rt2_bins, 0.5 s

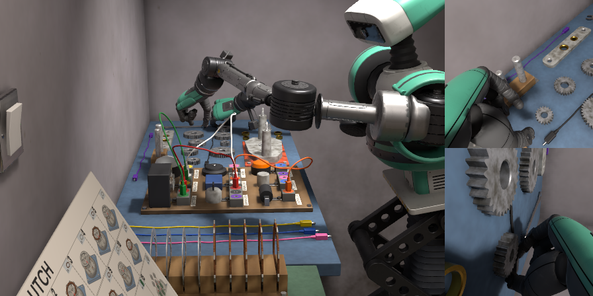R 517 -662 6, 10 -76 -65, 99 13 0, 9, tips 15 30 124, 16 65 124, 6 43 68, -10 40 61, -21 40 55. L 578 -216 134, -16 -35 -92, -92 40 0, 17, tips 15 -24 124, 16 -68 125, 6 -44 74, -10 -40 66, -21 -39 59. Base. Camera 494 1531 591, 1 -96 -29, -100 0 -2

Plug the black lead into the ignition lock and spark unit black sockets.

0 127 129 128 128 128 128 249 128 132 127 128 125 128 128 129 127 128 129 127 128 128 127 128 128 128 128 128 128 212 128 128 128 128 128 128 128 128 128 128 128 128 128 128 128 128 128 128
